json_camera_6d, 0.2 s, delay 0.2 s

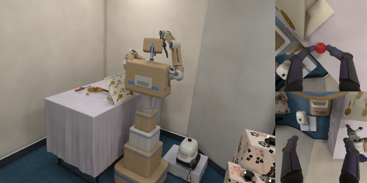R 251 -385 2196, -6 94 33, -84 -23 49, 126, tips 0 -74 146, 0 74 147. L -18 -79 2526, -38 90 20, -33 -33 88, 26, tips 0 21 145, 0 -22 146. Base. Camera 1765, 6 -94 -33
{"right": {"position": [0.251, -0.385, 2.196], "rotation": [-0.532, 0.246, -0.810, -0.844, -0.225, 0.486], "gripper": 0.126, "thumb": [0.000, -0.074, 0.146], "index": [0.000, 0.074, 0.147]}, "left": {"position": [-0.018, -0.079, 2.526], "rotation": [-0.862, -0.271, -0.427, -0.333, -0.332, 0.883], "gripper": 0.026, "thumb": [0.000, 0.021, 0.145], "index": [0.000, -0.022, 0.146]}, "base": [0.000, 0.000, 0.000]}

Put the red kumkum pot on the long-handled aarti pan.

{"right": {"position": [0.250, -0.386, 2.197], "rotation": [-0.532, 0.246, -0.810, -0.844, -0.225, 0.486], "gripper": 0.126, "thumb": [0.000, -0.074, 0.146], "index": [0.000, 0.074, 0.147]}, "left": {"position": [-0.092, -0.108, 2.581], "rotation": [-0.821, -0.239, -0.518, -0.436, -0.322, 0.840], "gripper": 0.011, "thumb": [0.000, 0.010, 0.142], "index": [0.000, -0.006, 0.141]}, "base": [0.000, 0.000, 0.000]}
